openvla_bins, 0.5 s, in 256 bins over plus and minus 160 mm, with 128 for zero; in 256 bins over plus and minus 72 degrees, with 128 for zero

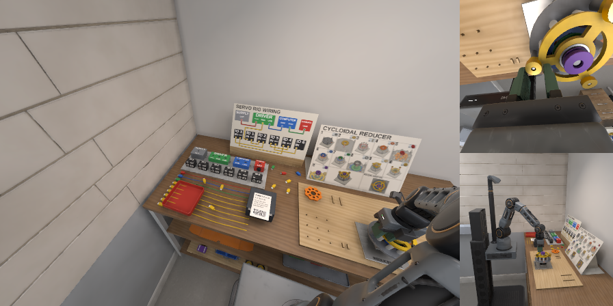R 525 274 544, -1 74 67, 96 20 -21, 27. Base. Head 18 42. Camera 697, 0 -74 -67

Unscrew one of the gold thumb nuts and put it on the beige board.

137 115 142 128 128 128 73 128 128 128 128 128
